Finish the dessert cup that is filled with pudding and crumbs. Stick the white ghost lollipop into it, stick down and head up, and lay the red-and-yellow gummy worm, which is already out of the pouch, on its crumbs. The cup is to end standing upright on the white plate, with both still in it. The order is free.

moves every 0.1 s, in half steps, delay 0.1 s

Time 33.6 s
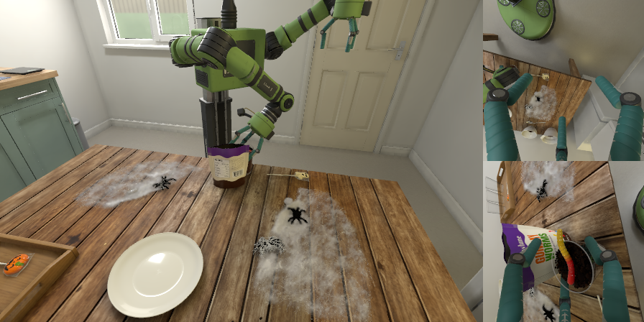C532 R498600425435567464488537592077e484519425 L582524463500600500584500555102e594486529

hold
hold
hold
hold
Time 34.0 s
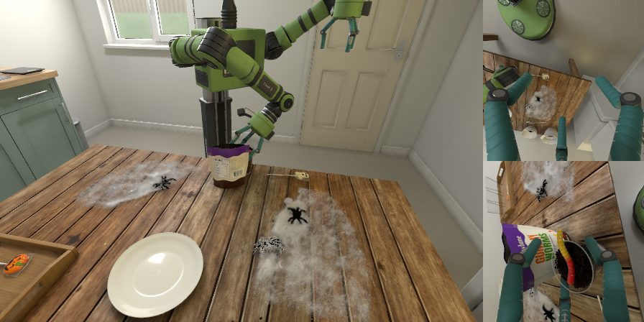C532 R498600425435567464488537592077e484519425 L582524463500600500584500555102e594486529

hold
hold
hold
hold
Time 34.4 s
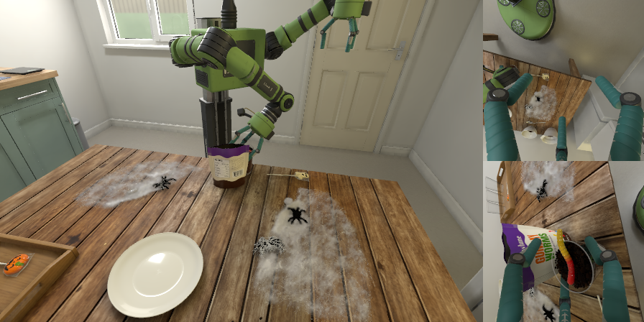C532 R498600425435567464488537592077e484519425 L582524463500600500584500555102e594486529

hold
hold
hold
hold
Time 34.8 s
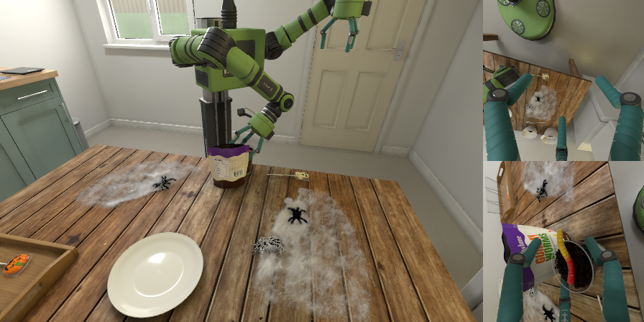C532 R498600425435567464488537592077e484519425 L582524463500600500584500555102e594486529

hold
hold
hold
hold
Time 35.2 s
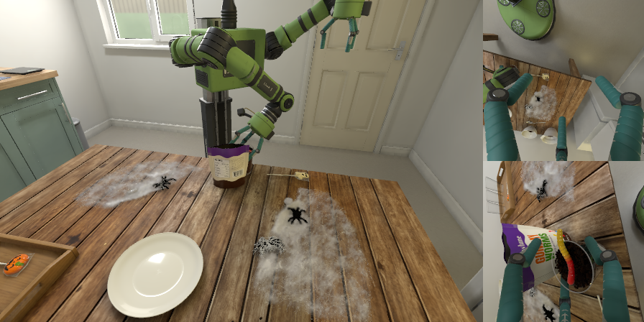C532 R498600425435567464488537592077e484519425 L582524463500600500584500555102e594486529

hold
hold
hold
hold
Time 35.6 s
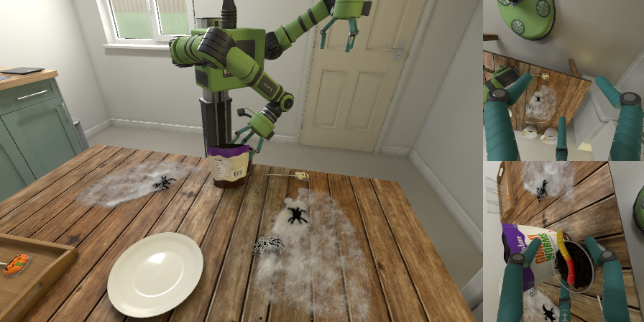C532 R498600425435567464488537592077e484519425 L582524463500600500584500555102e594486529

hold
hold
hold
hold
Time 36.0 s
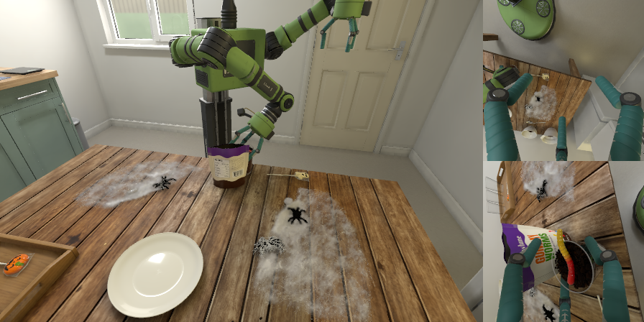C532 R498600425435567464488537592077e484519425 L582524463500600500584500555102e594486529

hold
hold
hold
hold
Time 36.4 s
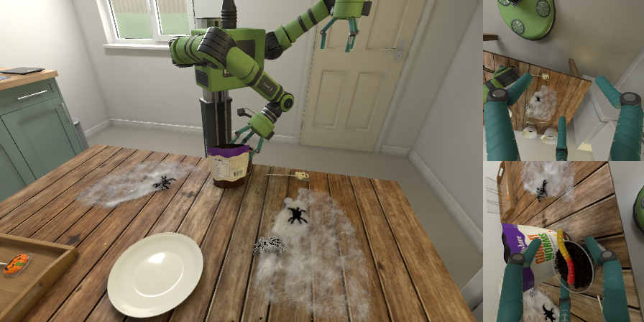C532 R498600425435567464488537592077e484519425 L582524463500600500584500555102e594486529

hold
hold
hold
R498496500
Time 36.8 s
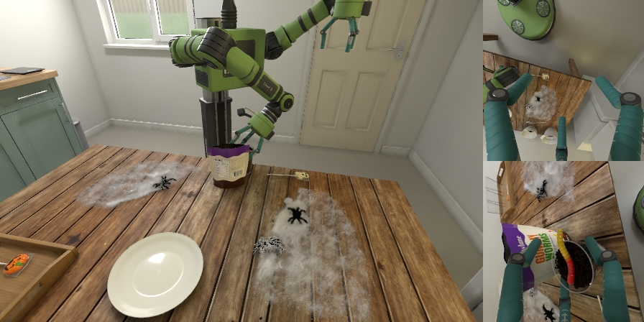C532 R498600425435567464488537592077e484519425 L582524463500600500584500555102e594486529

R498488502
R498472502
R499456504
R499436506498498500500
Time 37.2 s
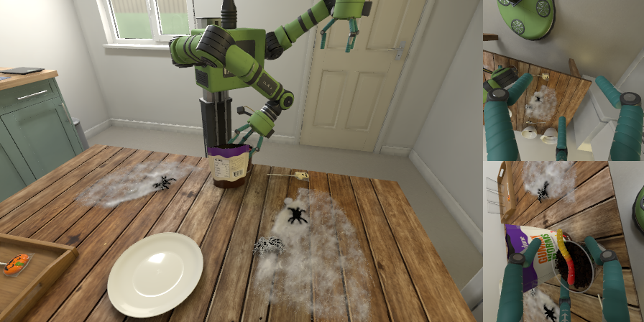C532 R498597426435567465488537592077e483518425 L582524463500600500584500555102e594486529

R497420509e485444505
R495408509500496500500e479432508
R493400507500494502500e478420516
R492398501500492502500e475412522
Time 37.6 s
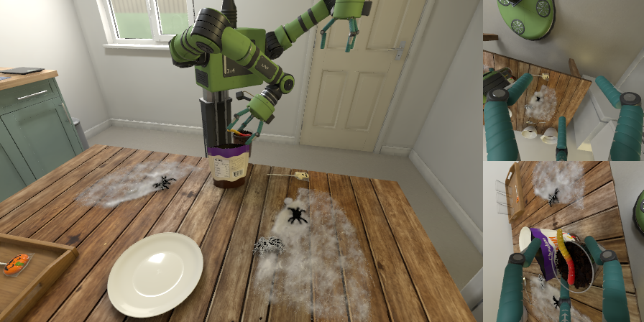C532 R497583427436568463486537592077e480509425 L582524463500600500584500555102e594485529

R491398495500490502500e470414525
R487402484500488500500e462412529
R483410470500486500500e451422524
R480424451498482500500e443442514
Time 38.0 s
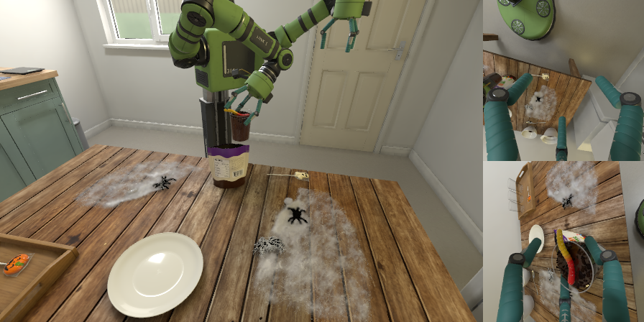C532 R495565425439567459480537591077e474493429 L582524463500600500584500555102e594485529

R477442435500480500500e437466500
R472464418500478500500e433484489
R470480408500476500500
R467492402498476500500
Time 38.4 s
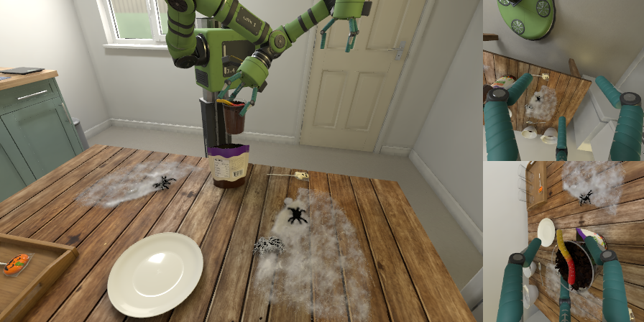C532 R491556413444568452468537588077e463485430 L582524463500600500584500555102e594485529

R467498402498476500500
R467504402498476500500e429522477
R467512402500474500500
R465520402500474500500
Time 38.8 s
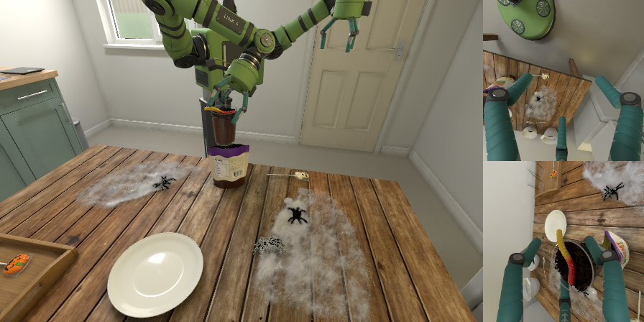C532 R485556395452567444456537582077e451487426 L582524463500600500584500555102e594485529

R466526404500474500500e427548474
R466530406500474500500e420572469
R466532406500474498500e418578473
R464532405498472498500e420578483
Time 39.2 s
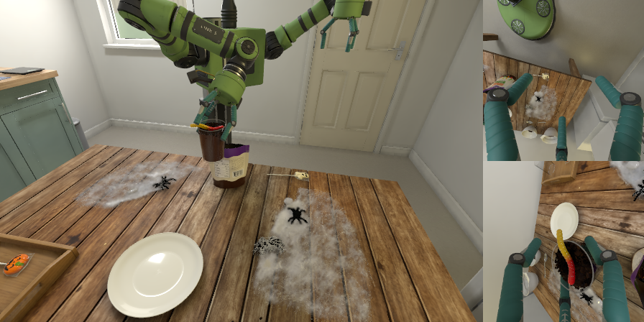C532 R479560378461568437443536574077e437495421 L582524463500600500584500555102e594485529

R464530405498472498500e427574490
R464530407498474500500e437564496
R466532406500474500500e445554501
R466536408500476500500e458552501
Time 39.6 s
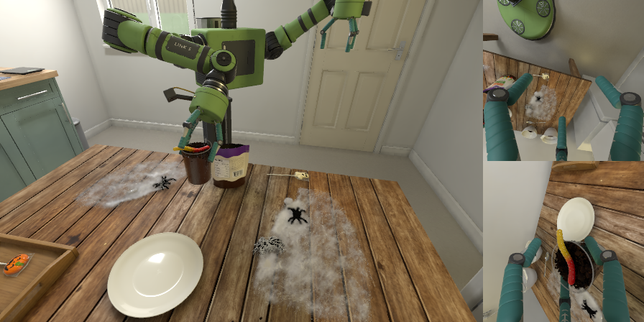C532 R473566363471567432433537565077e424509419 L582524463500600500584500555102e594485529

R467540410500476498500e466546502
R467546414498478498500e476536502
R468550416498478498500e486528500
R468552418500480500500
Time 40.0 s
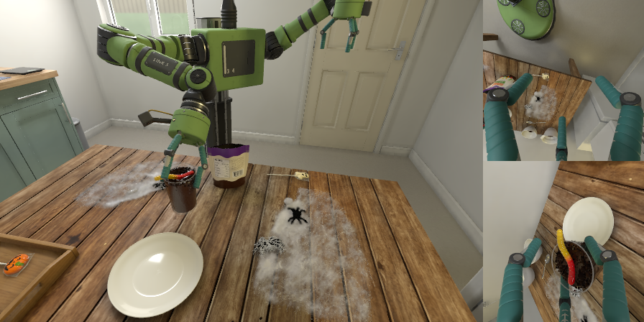C532 R466574345482567428424537553077e418517419 L582524463500600500584500555102e594485529

R468554416500480500500
R468554418500480498500
R471552422498480498500
R474552431498482498500e517540491
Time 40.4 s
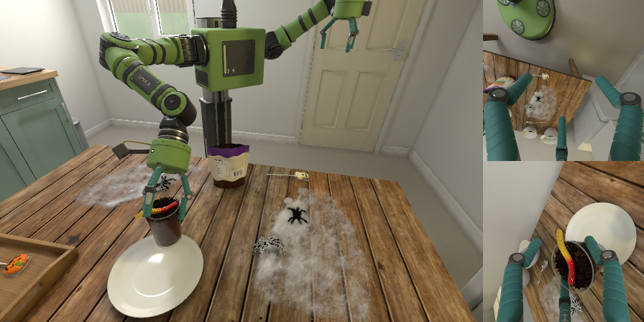C532 R460584330491568427418536544077e418522418 L582524463500600500584500555102e594485529

R481550444500486500500e521542490
R487546462500490500500e523536490
R494538477
R498530490
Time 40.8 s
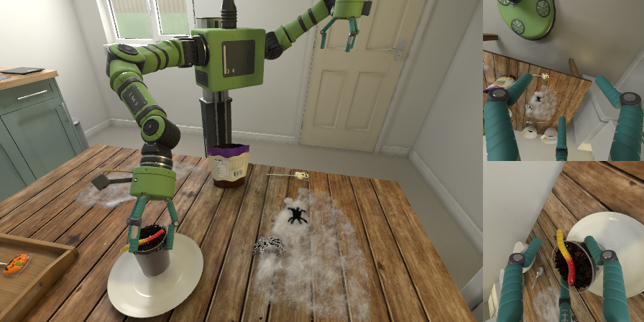C532 R456593320497567426414536537077e421529417 L582524463500600500584500555102e593485529

R502520498
hold
hold
hold
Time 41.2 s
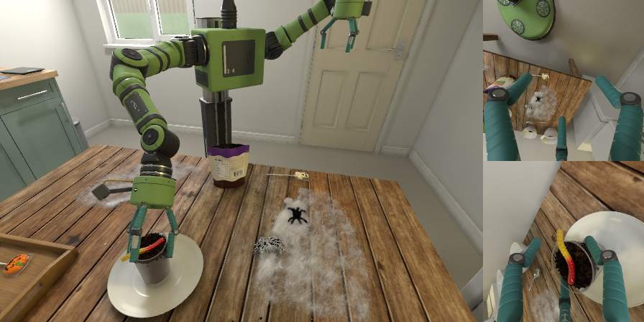C532 R456597319498567426414537536077e423531416 L582524463500600500584500555102e594485529

hold
hold
hold
hold
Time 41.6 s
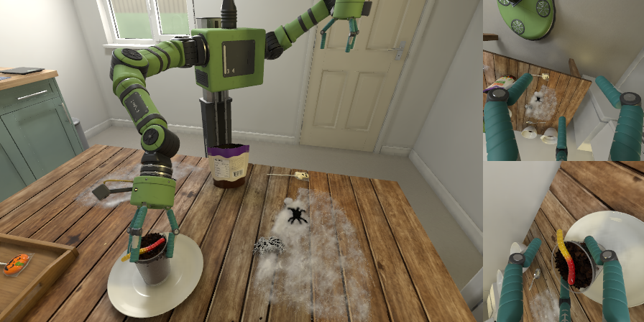C532 R456597319498567426414537536077e424531416 L582524463500600500584500555102e594485529

hold
hold
hold
hold
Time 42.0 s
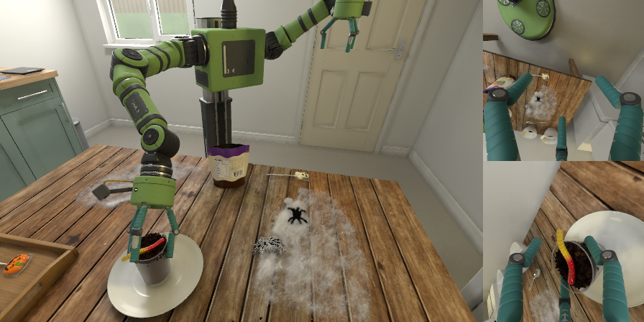C532 R456597319498567426414537536077e424531416 L582524463500600500584500555102e594485529

hold
hold
hold
hold
